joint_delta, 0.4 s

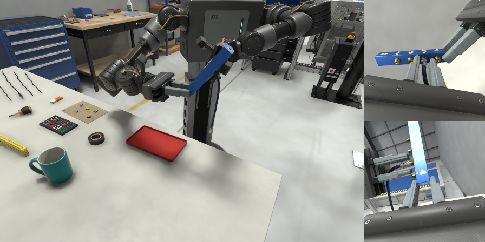R joints 20 46 2 110 -41 12 -116, 585 -295 299, 64 76 9, 76 -64 -4, 24. L joints 101 -8 -109 95 -1 -60 -138, 581 -247 342, 77 -64 -5, -24 -22 -95, 21. Torso joints 774. Camera 1089 -442 560, -79 21 -57, 23 97 3

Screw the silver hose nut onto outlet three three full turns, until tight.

R496499502500503504497476 L303529675500607510708500 T502
